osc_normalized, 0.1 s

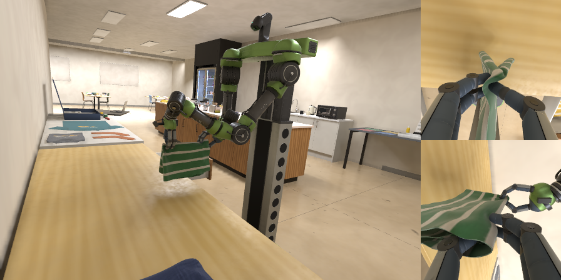R 411 9 1037, 95 0 -31, 31 0 95, 0, tips 0 -5 141, 12 6 144, -12 7 144. L 596 9 1026, 0 0 -100, 0 -100 0, 0, tips 0 5 141, 12 -8 144, -12 -8 145. Base. Camera 1034 1042 1309, -54 -82 -21, -84 54 7

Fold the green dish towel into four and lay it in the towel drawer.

[0.000, 0.000, 0.000, 0.000, 0.000, 0.000, 0.99, 0.000, 0.000, 0.000, 0.000, 0.000, 0.000, 0.000, 0.000, 0.000, 0.000, 0.000, 0.000, 0.000, 0.000, 0.000, 1.00, 0.000, 0.000, 0.000, 0.000, 0.000, 0.000, 0.000, 0.000, 0.000, 0.000, 0.000, 0.000]
